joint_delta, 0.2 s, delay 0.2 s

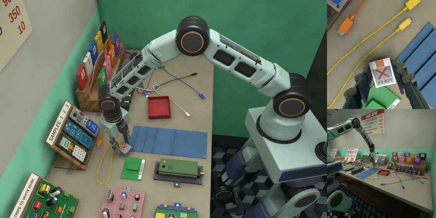R joints 22 55 11 82 -19 48 -131, 565 -172 41, -9 -8 -99, -78 -62 12, 41. Torso joints 397. Base. Camera 547 647 1044, -13 -69 -71, -98 18 0

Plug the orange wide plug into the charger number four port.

R501493502500502508498496 B500500500
